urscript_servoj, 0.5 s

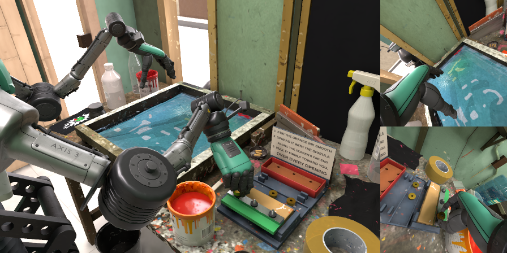R joints 53 37 -58 84 29 -112 126, 513 -302 79, -1 1 -100, -7 -100 -1, 9, tips 12 30 124, 17 64 125, 7 44 67, -9 40 60, -21 40 54. L joints 38 7 -18 107 5 -99 20, 556 125 234, 0 0 -100, -100 0 0, 96, tips 15 12 123, 21 -106 124, 4 -106 125, -13 -107 122, -28 -104 102. Torso joints 259. Base. Camera 118 -705 597, 48 72 -51, 81 -58 -7
servoj([0.9271, 0.6514, -1.0170, 1.4628, 0.5037, -1.9590, 2.2017]) # right
rq_move(230) # right
set_thumb([0.012, 0.030, 0.124]) # right
set_index([0.017, 0.064, 0.125]) # right
set_middle([0.007, 0.044, 0.067]) # right
set_ring([-0.009, 0.040, 0.060]) # right
set_little([-0.021, 0.040, 0.054]) # right
servoj([0.6579, 0.1252, -0.3186, 1.8607, 0.0890, -1.7304, 0.3446]) # left
rq_move(0) # left
set_thumb([0.015, 0.012, 0.123]) # left
set_index([0.021, -0.106, 0.124]) # left
set_middle([0.004, -0.106, 0.125]) # left
set_ring([-0.013, -0.107, 0.122]) # left
set_little([-0.028, -0.104, 0.102]) # left
set_torso([0.259])
set_base([0.000, 0.000, 0.0000])

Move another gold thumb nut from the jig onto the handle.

servoj([0.9567, 0.6645, -1.0131, 1.4706, 0.5056, -1.9575, 2.1431]) # right
rq_move(200) # right
set_thumb([0.014, 0.022, 0.124]) # right
set_index([0.016, 0.071, 0.125]) # right
set_middle([0.007, 0.044, 0.073]) # right
set_ring([-0.009, 0.040, 0.064]) # right
set_little([-0.020, 0.039, 0.057]) # right
set_base([0.000, 0.000, 0.0003])
